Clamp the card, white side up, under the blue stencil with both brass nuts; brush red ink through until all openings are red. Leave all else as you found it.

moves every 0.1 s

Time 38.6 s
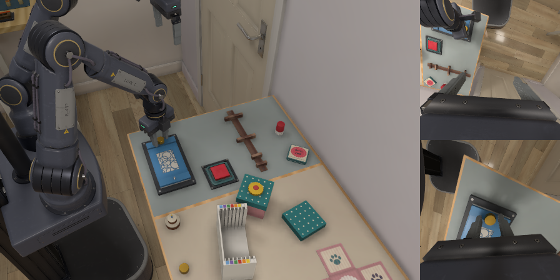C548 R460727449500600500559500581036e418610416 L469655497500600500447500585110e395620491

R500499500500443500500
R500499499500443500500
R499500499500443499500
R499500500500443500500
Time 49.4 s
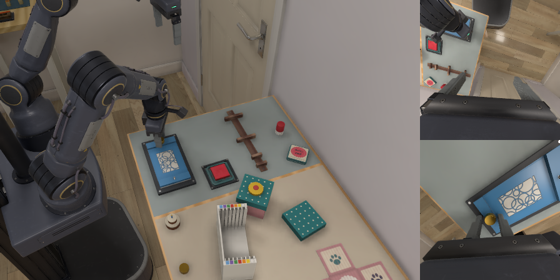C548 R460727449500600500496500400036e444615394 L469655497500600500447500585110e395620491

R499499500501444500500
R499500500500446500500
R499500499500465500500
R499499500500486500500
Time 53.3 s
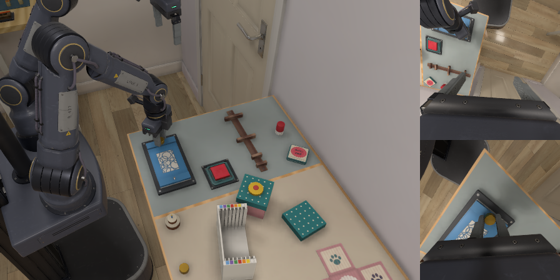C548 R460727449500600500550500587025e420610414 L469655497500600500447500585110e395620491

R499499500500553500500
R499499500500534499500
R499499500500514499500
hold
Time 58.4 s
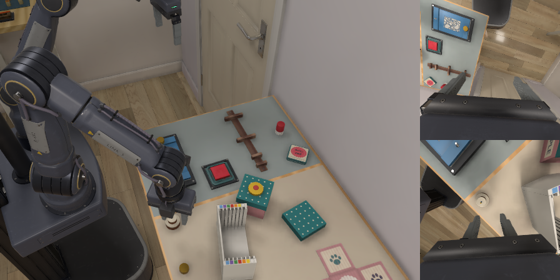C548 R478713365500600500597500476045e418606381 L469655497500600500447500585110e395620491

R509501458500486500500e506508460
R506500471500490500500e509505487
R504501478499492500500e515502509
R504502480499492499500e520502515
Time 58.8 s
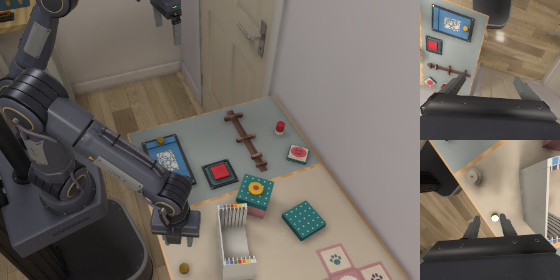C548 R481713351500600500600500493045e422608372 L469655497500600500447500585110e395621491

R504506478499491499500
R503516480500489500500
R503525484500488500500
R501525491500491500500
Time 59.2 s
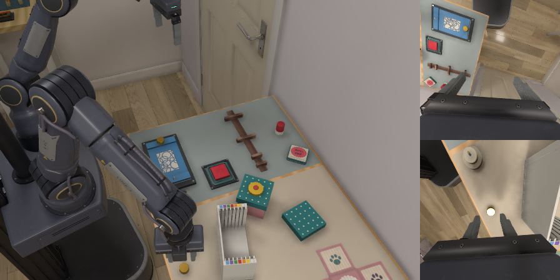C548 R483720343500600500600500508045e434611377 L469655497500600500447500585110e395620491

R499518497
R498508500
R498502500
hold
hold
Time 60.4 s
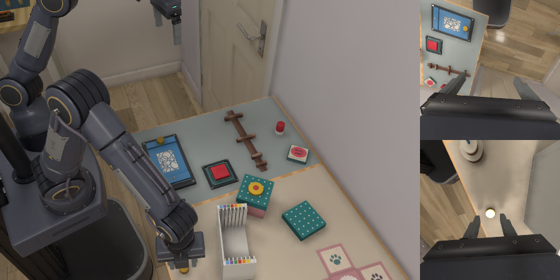C548 R483725342500600500599500511045e438613377 L469655497500600500447500585110e395620491

R499507501
R499513501
R499517501
R499516501
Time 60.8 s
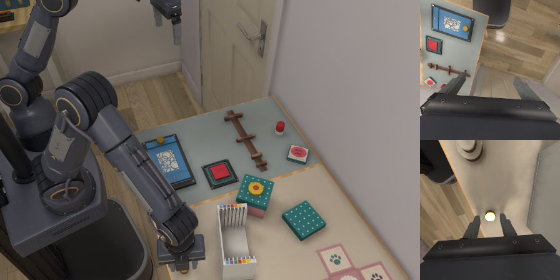C548 R484730342500600500599500511045e442615378 L469655497500600500447500585110e395620491

R499511501
R499505500
hold
hold
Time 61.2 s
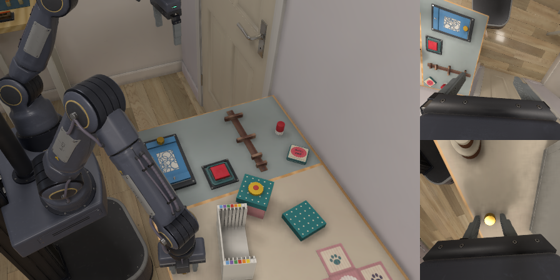C548 R484733342500600500599500511045e445617378 L469655497500600500447500585110e395620491

R499499501500499500460
R499499501500500500460
R499499500500500500460
R499499500500500499460
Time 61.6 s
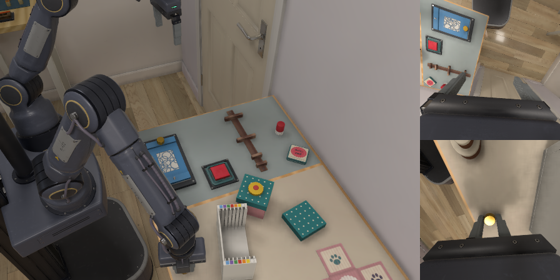C548 R484733342500600500599500511025e445617378 L469655497500600500447500585110e395620491

R498499500500500499472
R498499501500500500500
hold
hold
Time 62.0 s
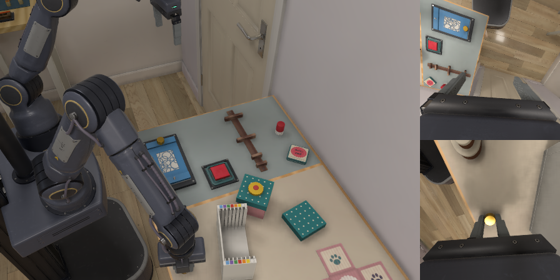C548 R484733342500600500599500512025e445616378 L469655497500600500447500585110e395620491

R499499500
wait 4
R499493500
R499485500500499500500
R499472501500495500500
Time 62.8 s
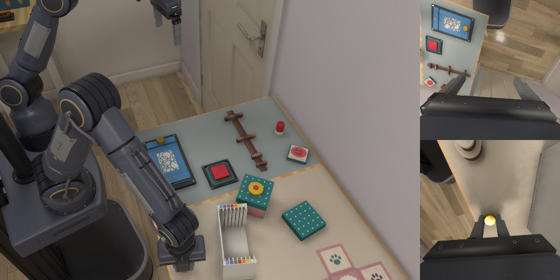C548 R484729342500600500599500513025e443615378 L469655497500600500447500585110e395620491

R499463502500491500500
R497462508500486499500
R496468517500483500500
R494477528500481500500
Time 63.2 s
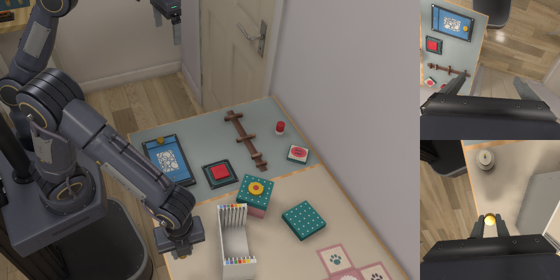C548 R483715347500600500594500533025e428609373 L469655497500600500447500584110e395620491

R493485537500481500500
R491491544500481500500
R491495548500482500500
R491497549500482500500
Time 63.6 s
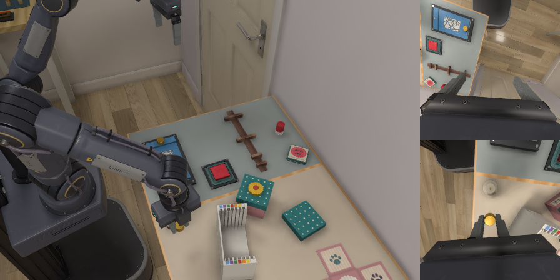C548 R480712364500600500583500556025e416609363 L469655497500600500447500585110e395621491

R491499552500481500500
R490499553500480500500
R490499552500481500500
R490499552500481500500
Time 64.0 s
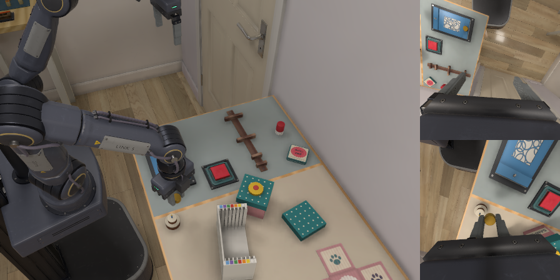C548 R477712386500600499564500576025e416609362 L469655497500600500447500585110e395621491

R491500551501481500500
R491501550501481500500
R491502547501481500500
R492508540500482500500
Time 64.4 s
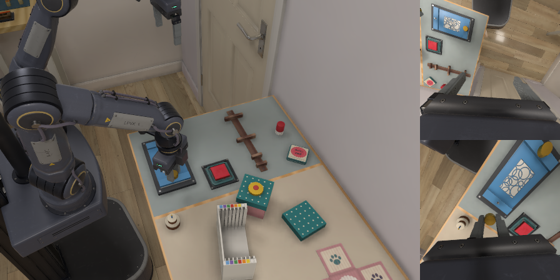C548 R474713406500600500541500591025e420608371 L469655497500600500447500585110e395620491

R494514529500485500500
R497516516500490500500
R498514506501492500500
R499508500501477500500
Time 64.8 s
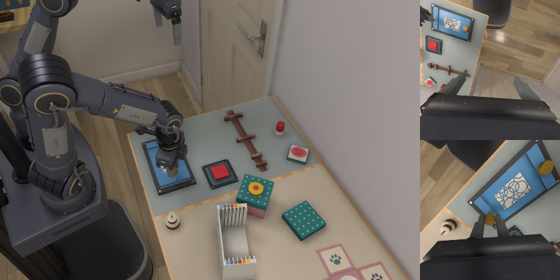C548 R473720412500600500526500597025e424607381 L469655497500600500447500585110e395620491

R499503499500458500500
R499501499500446500500
R499501500500445500500
R499501500500444500500
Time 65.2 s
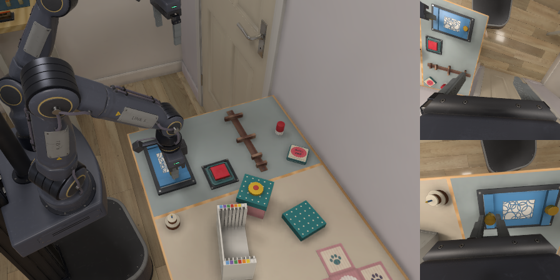C548 R473721412500600500454500589025e426608379 L469655497500600500447500585110e395620491

R499501500500444499500
R499501500500444499500
R499501500500444500500
R499501500499445500500
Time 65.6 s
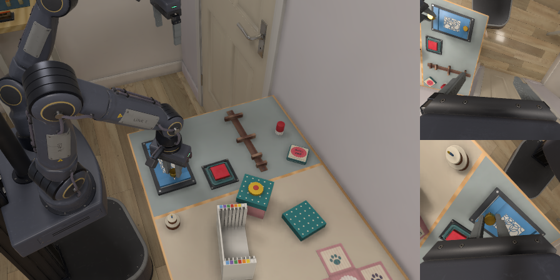C548 R473722411500600500405500530025e427609378 L469655497500600500447500585110e395620491

R499501500499445500500e502501501
R499501500500444499500
R499500500500444500500
R499500500500445500500
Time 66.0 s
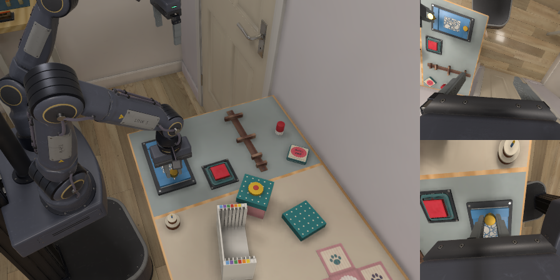C548 R473722411500600500411500454025e428609377 L469655497500600500447500585110e395621491

R499501500500444500500
R499501500500444500500
R499501500500444500500
R499501500500444499500
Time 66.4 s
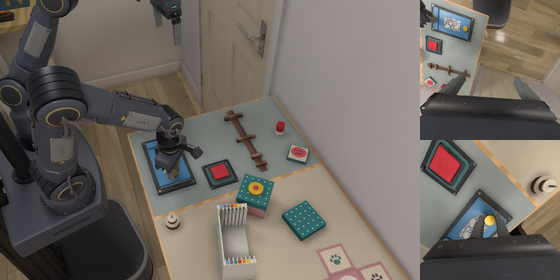C548 R474723411500600500470500405025e430610376 L469655497500600500447500585110e395621491

R499501500500444499500
R499501500500444500500
R499501500500448500500
R499500500500466500500
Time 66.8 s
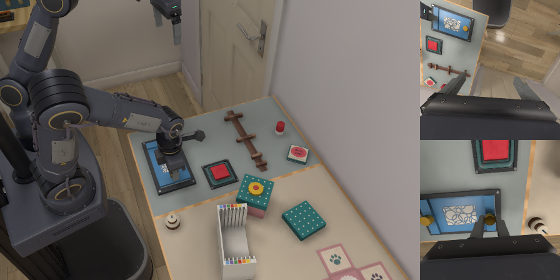C548 R474724411500600500543500410025e431611374 L469655497500600500447500585110e395621491

R498499500500487500500
hold
hold
R499501500
R499503500
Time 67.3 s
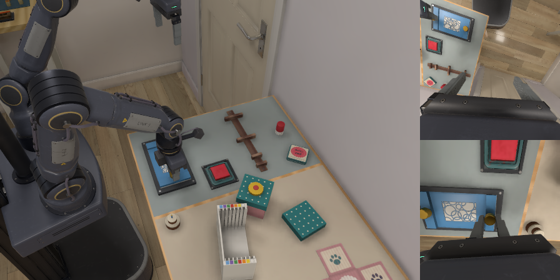C548 R473724411500600500547500412025e431611374 L469655497500600500447500585110e395621491

R499505500
R499506500
R499505500
R499504500500503500500
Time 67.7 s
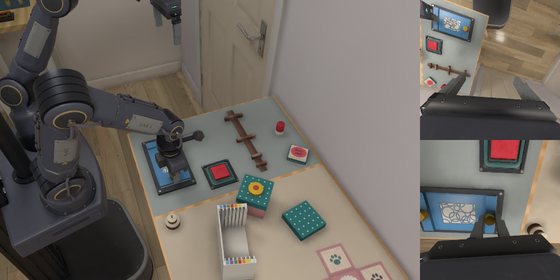C548 R474726411500600500547500412025e433611375 L469655497500600500447500585110e395621491

R499502500500522500500
R499501500500542500500e499498508
R499500500500554500500
R499500500500556500500
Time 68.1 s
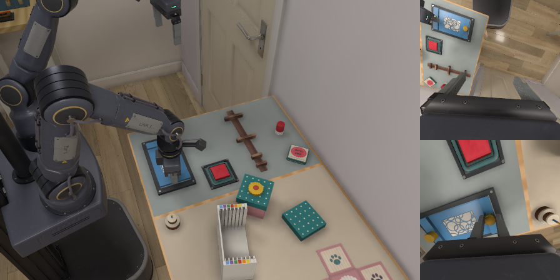C548 R474727411500600500501500400025e432611377 L469655497500600500447500585110e395621491

R499500500500557500500
R499500500500557500500
R499500500500557500500
R499500500500556499500
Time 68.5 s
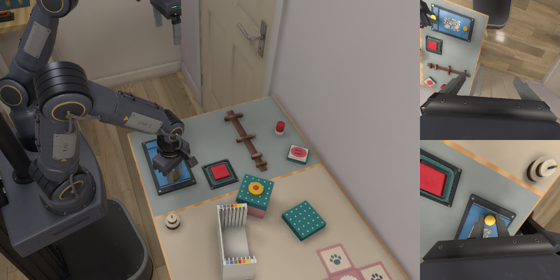C548 R474727411500600500430500429025e431610379 L469655497500600500447500585110e395621491

R499500500500557499500
R499500500501557500500e498497511
R499500500501555500500
R499500500500556500500
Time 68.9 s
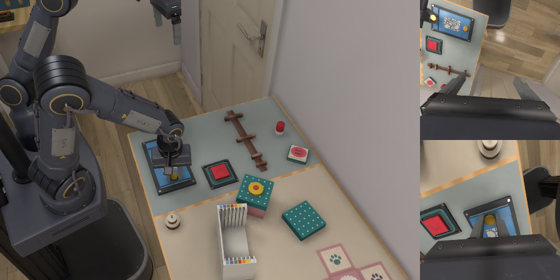C548 R473727411500600500400500500025e430609383 L469655497500600500447500585110e395620491

R499500500500557500500
R499500500500556500500
R499500500500556500500
R499500500500556500500
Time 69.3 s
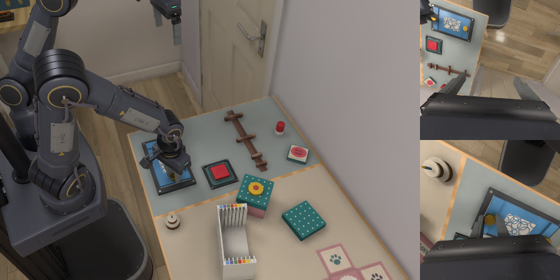C548 R473727411500600500430500571025e429608387 L469655497500600500447500584110e395620491

R499500500500556500500
R499500500500555500500e494499519
R499500500500555500500
R499500500500557500500
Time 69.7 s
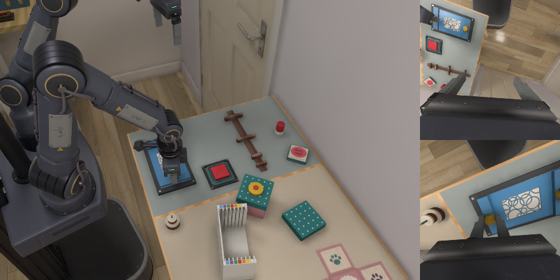C548 R473727411500600500502500600025e426608393 L469655497500600500447500584110e395620491

R499500500500555500500
R499500500500555500500
R499500500500556500500
R499500500500556500500e492504531
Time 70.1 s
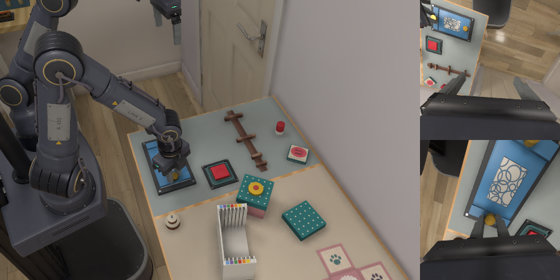C548 R473727411500600500572500570025e424608402 L469655497500600500447500585110e395620491

R499500500500556500500
R499500500500556500500
R499500500500556500500
R499500500500556500500
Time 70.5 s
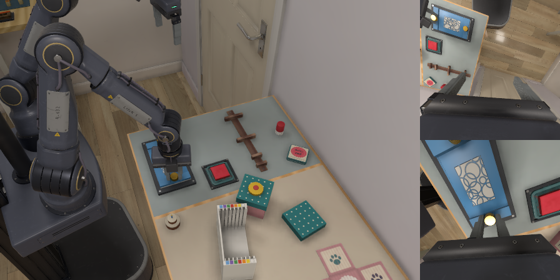C548 R474727411500600500600500498025e420611415 L469655497500600500447500585110e395621491

R499500500500556500500
R499500500500555500500
R499500500500555500500
R499500500500556500500
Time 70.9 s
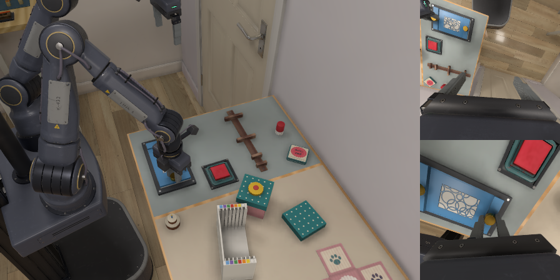C548 R474727411500600500569500428025e418616429 L469655497500600500447500585110e395621491

R499500500500556500500
R499500500500556500500
R499500500500556500500
R498500500500553500500e498528533
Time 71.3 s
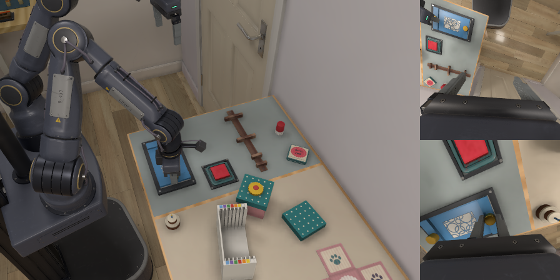C548 R474727411500600500497500400025e416625442 L469655497500600500447500585110e395621491

R499500500500534500500
hold
hold
hold
R499500500500500500511
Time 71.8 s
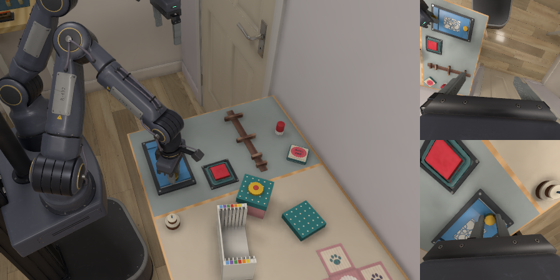C548 R474727411500600500467500406025e416630448 L469655497500600500447500585110e395620491

hold
hold
R499500500500499500500
hold
hold
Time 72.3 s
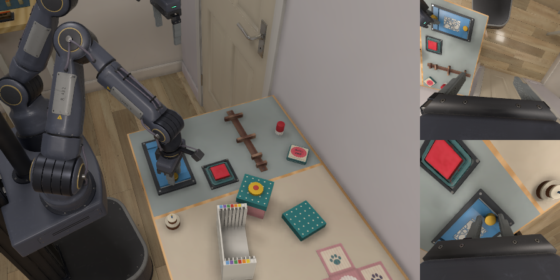C548 R474727411500600500467500406036e416630448 L469655497500600500447500584110e395620491

R499499499500496500500
R498499499500478500500
R499499500500457500500
R499499500500445500500
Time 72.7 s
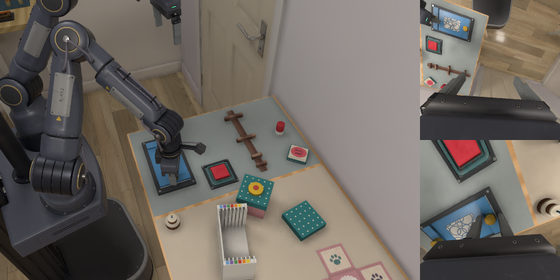C548 R473727411500600500506500400036e416626443 L469655497500600500447500585110e395620491

R499499500500443500500
R499499500500444500500
R499499499500444500500
R499499499500445499500
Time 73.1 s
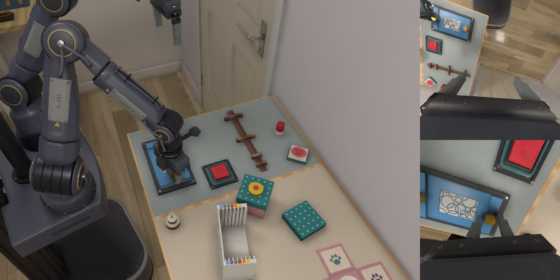C548 R473727411500600500575500434036e418617431 L469655497500600500447500585110e395620491

R499499499500443499500
R499499500500443500500
R500500500500443500500
R500500500500444500500
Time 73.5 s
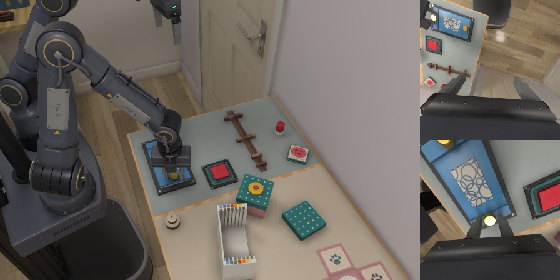C548 R474727411500600500600500509036e420611417 L469655497500600500447500585110e395620491

R499499500500444500500
R499499499500444499500
R498499500500443500500
R498499500500443500500
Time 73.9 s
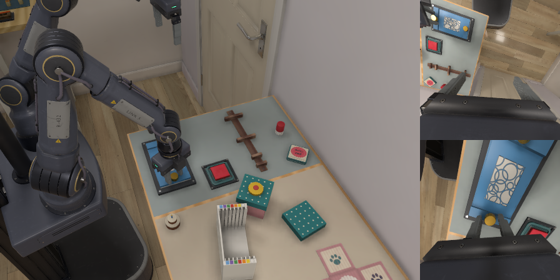C548 R473727411500600500563500578036e424608404 L469655497500600500447500585110e395620491

R499499500500444500500
R499499499500444500500
R499499499500443500500e506500483
R499499500500444499500
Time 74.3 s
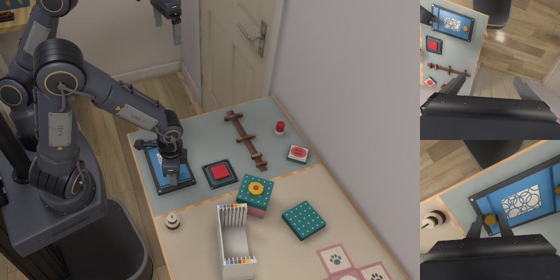C548 R473727411500600500487500599036e426608394 L469655497500600500447500585110e395620491

R499500500500445499500
R499500500499445500500
R499499500499443500500
R499499500500443500500
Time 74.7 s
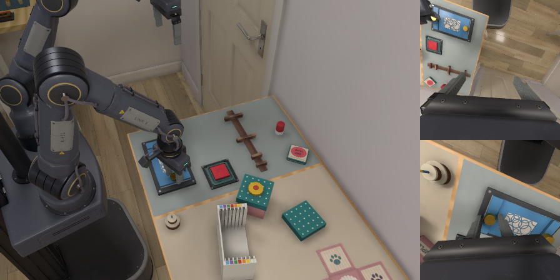C548 R474727411500600500421500561036e429608388 L469655497500600500447500585110e395620491

R499499500500444500500
R499499500500443500500
R499499500500444500500
R499499500500443500500
